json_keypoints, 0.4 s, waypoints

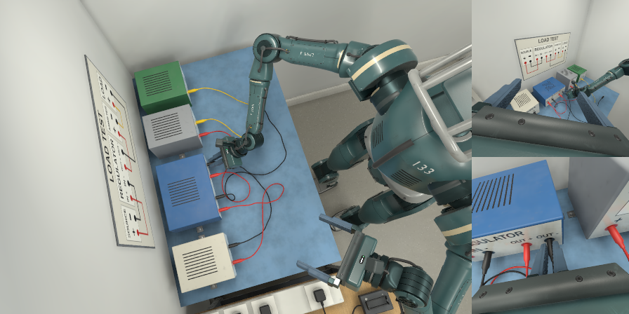R 552 -298 58, 73 -14 -67, -17 -98 2, 11. L 426 100 495, 58 -75 -30, -81 -56 -18, 110. Base. Camera 560 69 1291, -7 -27 -96, -90 43 -5
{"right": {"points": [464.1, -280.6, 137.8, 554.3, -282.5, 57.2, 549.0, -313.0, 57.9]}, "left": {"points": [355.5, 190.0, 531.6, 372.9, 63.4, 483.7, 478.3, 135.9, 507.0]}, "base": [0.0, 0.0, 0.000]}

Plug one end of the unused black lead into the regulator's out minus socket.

{"right": {"points": [462.1, -279.7, 137.6, 553.6, -276.7, 57.2, 546.4, -318.0, 58.4]}, "left": {"points": [354.8, 190.3, 531.1, 372.3, 63.6, 483.4, 477.7, 136.1, 506.7]}, "base": [-0.7, -0.2, -0.001]}
